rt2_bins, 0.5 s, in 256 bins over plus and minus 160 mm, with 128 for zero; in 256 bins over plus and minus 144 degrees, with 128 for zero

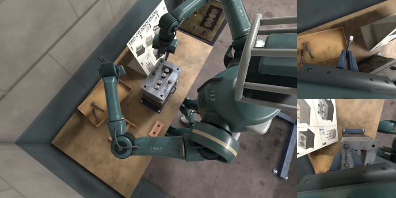R 404 -87 252, 0 3 -100, -98 -21 -1, 30. L 570 120 198, 23 -27 -94, -58 -81 8, 8. Base. Camera 230 339 898, 17 -27 -95, -86 -52 -1

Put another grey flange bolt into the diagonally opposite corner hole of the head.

0 118 145 160 134 119 169 186 70 123 168 117 121 110 254 128 128 128
